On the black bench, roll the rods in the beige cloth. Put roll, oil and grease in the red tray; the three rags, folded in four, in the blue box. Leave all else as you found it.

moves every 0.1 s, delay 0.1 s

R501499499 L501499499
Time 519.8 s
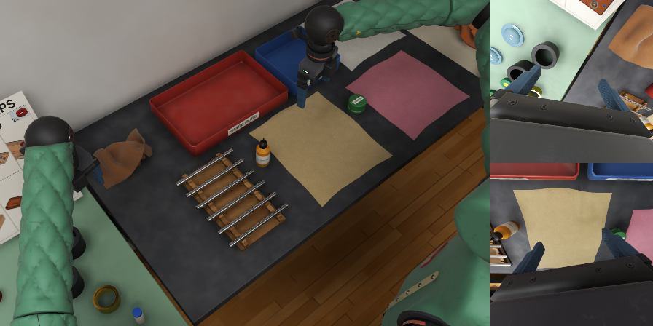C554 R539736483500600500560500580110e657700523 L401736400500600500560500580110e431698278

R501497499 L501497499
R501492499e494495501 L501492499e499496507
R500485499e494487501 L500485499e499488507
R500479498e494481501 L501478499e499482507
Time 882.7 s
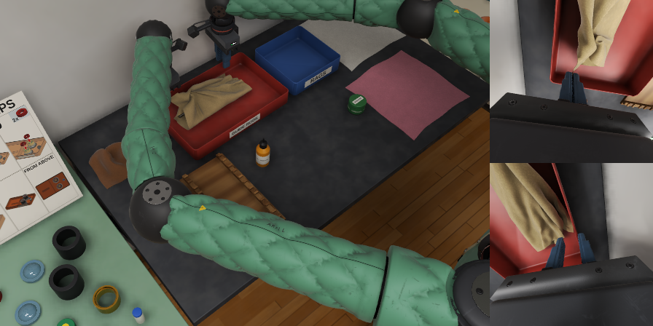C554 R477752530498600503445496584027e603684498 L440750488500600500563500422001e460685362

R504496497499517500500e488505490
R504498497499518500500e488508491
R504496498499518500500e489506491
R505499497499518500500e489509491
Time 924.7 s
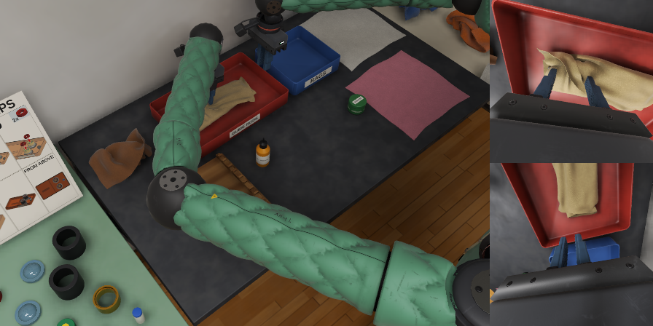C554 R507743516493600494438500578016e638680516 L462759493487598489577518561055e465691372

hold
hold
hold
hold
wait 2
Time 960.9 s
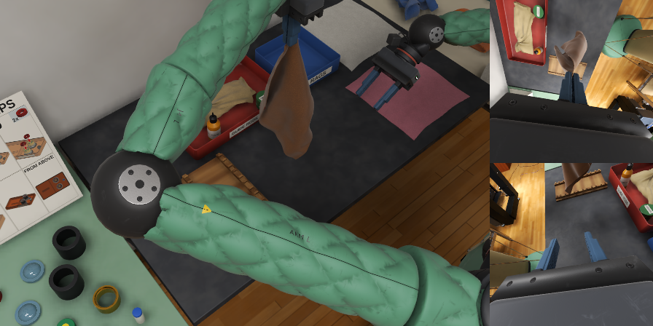C554 R570727467436557449437500578050e730698512 L516662447500600499563500422002e461632336

hold
hold
hold
hold
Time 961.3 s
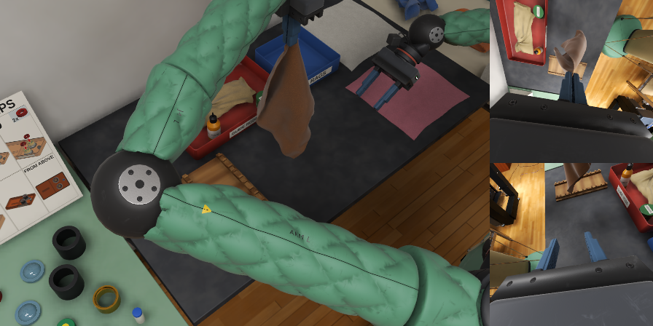C554 R570727467436557449437500578050e730698512 L516662447500600499563500422002e461632336

hold
hold
hold
hold
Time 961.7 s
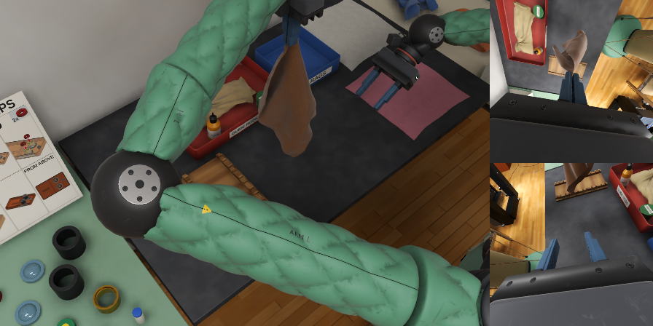C554 R570727467436557449437500578050e730698512 L516662447500600499563500422002e461632336

hold
hold
hold
hold
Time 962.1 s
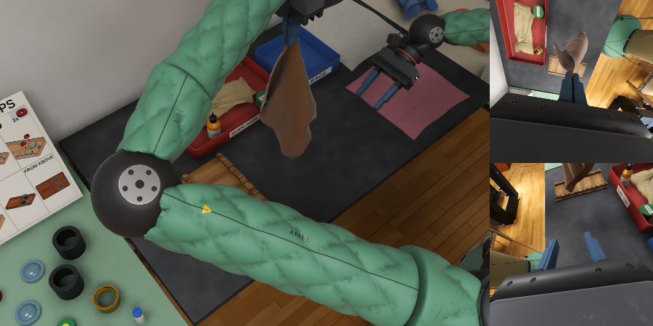C554 R570727467436557449437500578050e730698512 L516662447500600499563500422002e461632336

hold
hold
hold
hold
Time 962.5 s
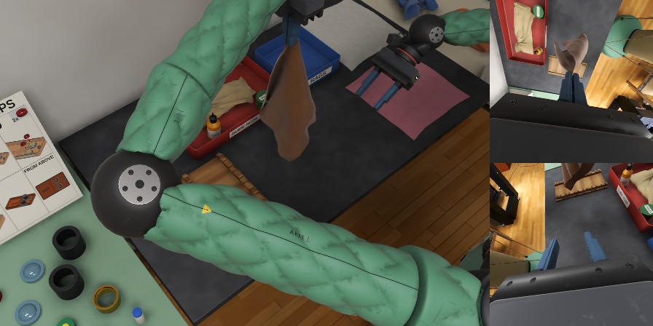C554 R570727467436557449437500578050e730698512 L516662447500600499563500422002e461632336

hold
hold
hold
hold
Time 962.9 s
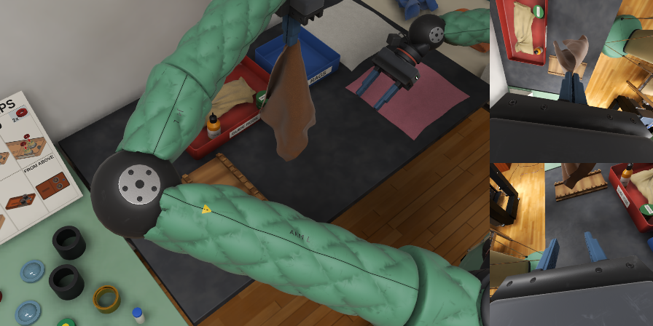C554 R570727467436557449437500578050e730698512 L516662447500600499563500422002e461632336

hold
hold
hold
hold
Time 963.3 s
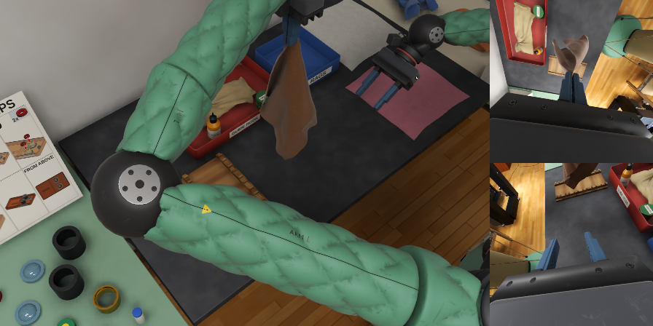C554 R570727467436557449437500578050e730698512 L516662447500600499563500422002e461632336

hold
hold
hold
hold
hold
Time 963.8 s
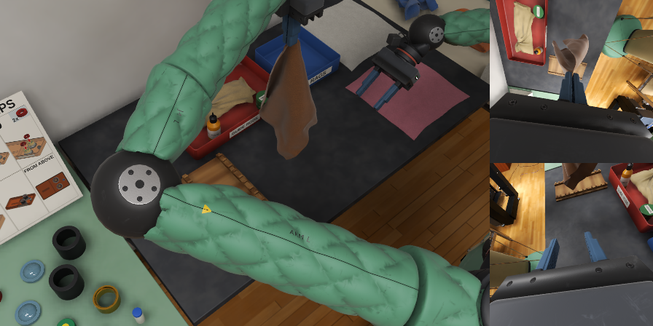C554 R570727467436557449437500578050e730698512 L516662447500600499563500422002e461632336

hold
hold
hold
hold
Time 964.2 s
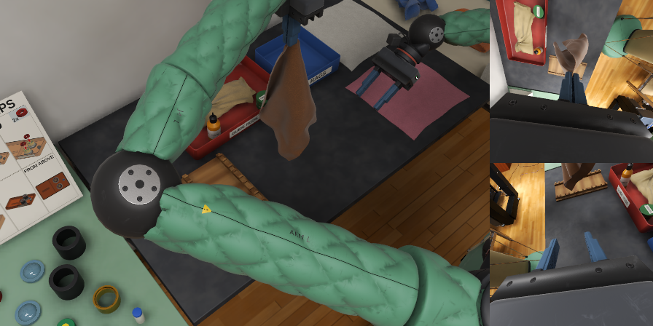C554 R570727467436557449437500578050e730698512 L516662447500600499563500422002e461632336

hold
hold
hold
hold
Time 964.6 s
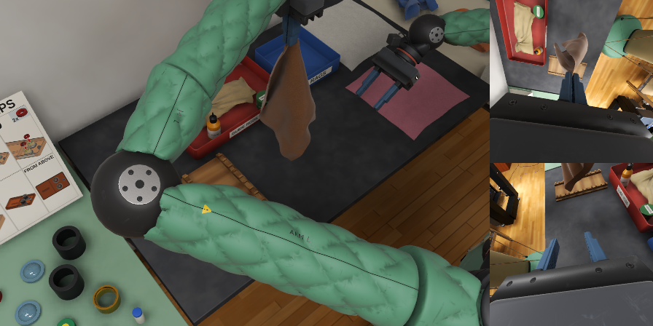C554 R570727467436557449437500578050e730698512 L516662447500600499563500422002e461632336

hold
hold
hold
hold
